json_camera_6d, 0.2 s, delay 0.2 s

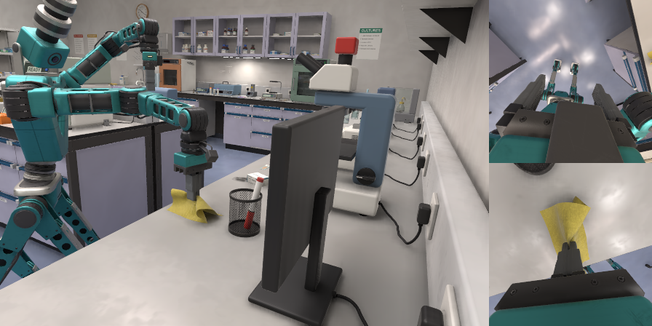R -141 88 893, -5 96 27, -64 18 -75, 2. L -357 -289 1228, -5 96 27, 31 27 -91, 94. Camera 388, 5 -96 -27
{"right": {"position": [-0.141, 0.088, 0.893], "rotation": [0.765, 0.211, -0.609, -0.642, 0.178, -0.746], "gripper": 0.002}, "left": {"position": [-0.357, -0.289, 1.228], "rotation": [0.951, -0.041, 0.307, 0.306, 0.271, -0.913], "gripper": 0.094}}

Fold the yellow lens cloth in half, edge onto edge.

{"right": {"position": [-0.139, 0.043, 0.880], "rotation": [0.765, 0.212, -0.608, -0.642, 0.177, -0.746], "gripper": 0.000}, "left": {"position": [-0.357, -0.289, 1.228], "rotation": [0.951, -0.041, 0.307, 0.306, 0.271, -0.913], "gripper": 0.094}}
